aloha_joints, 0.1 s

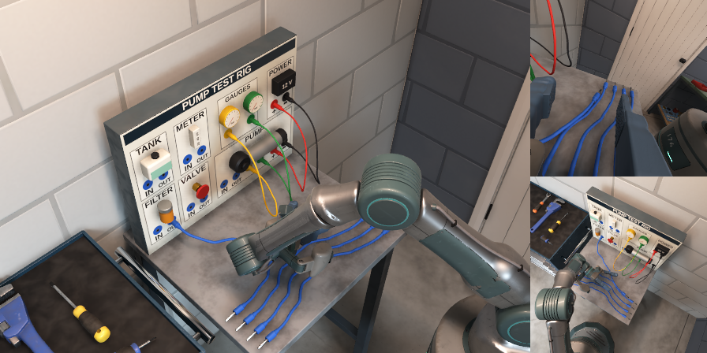R joints -35 45 96 131 -97 143, 499 101 977, -4 -95 -31, -99 1 11, 86. Torso joints 134. Base. Camera -77 804 2057, 53 -47 -71, -67 -75 0
[-0.612, 0.779, 1.673, 2.283, -1.695, 2.492, 0.96, 0.134, 0.000, 0.000, 0.000]

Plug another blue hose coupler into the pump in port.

[-0.575, 0.812, 1.643, 2.291, -1.701, 2.485, 0.51, 0.134, 0.000, 0.000, 0.000]
